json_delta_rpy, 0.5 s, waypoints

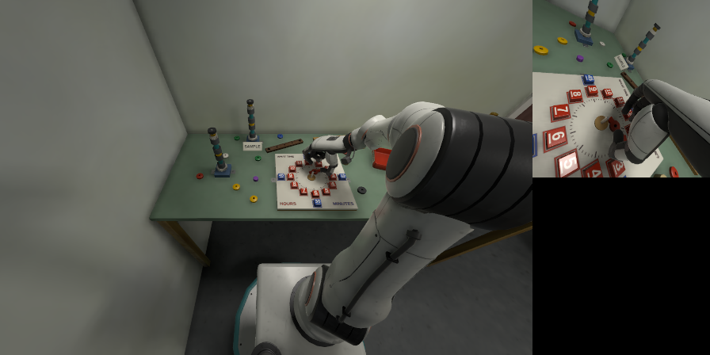R 560 -67 829, 3 3 -100, 73 69 4, 25, tips 24 34 155, 24 99 157, 8 62 106, -14 57 94, -30 56 85. Base. Head 0 50. Camera 18 156 1410, 64 0 -77, 0 -100 0

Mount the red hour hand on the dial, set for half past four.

{"arm": {"position": {"x": 0.8, "y": -0.4, "z": -33.8}, "thumb": {"thumb_x": -0.1, "thumb_y": 0.1, "thumb_z": 0.0}, "index": {"index_x": 0.6, "index_y": 0.2, "index_z": 0.0}, "middle": {"middle_x": 0.0, "middle_y": 0.0, "middle_z": 0.1}, "ring": {"ring_x": -0.1, "ring_y": 0.0, "ring_z": 0.0}, "little": {"little_x": 0.8, "little_y": 0.2, "little_z": -0.5}}, "base": {"forward": 0.0, "left": -0.1, "turn_left": 0.0}, "head": {"pan": 0.1, "tilt": 0.0}}
